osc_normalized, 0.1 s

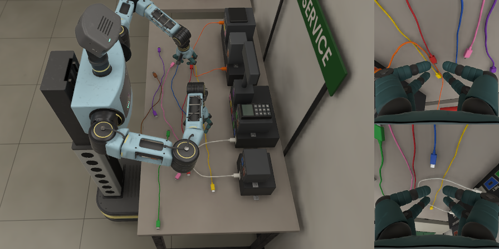R 412 -48 106, 9 -25 -96, 94 33 0, 17, tips 19 -17 109, 19 17 109, -19 21 131, -19 -22 131. L 365 391 83, 12 23 -97, -91 42 -1, 17, tips 19 17 109, 19 -16 109, -19 -21 131, -19 21 131. Base. Camera 333 -745 1270, 2 53 -85, 100 -2 1

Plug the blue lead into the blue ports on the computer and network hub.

[-0.024, 0.039, 0.005, -0.002, 0.001, -0.057, 0.68, 0.000, 0.000, 0.000, 0.000, 0.000, 0.000, 0.000, 0.000, 0.000, 0.000, 0.000, 0.000, -0.038, 0.118, -0.002, 0.000, 0.003, 0.066, 0.70, 0.000, 0.000, 0.000, 0.000, 0.000, 0.000, 0.000, 0.000, 0.000, 0.000, 0.000, 0.000, 0.000, 0.000, 0.000]
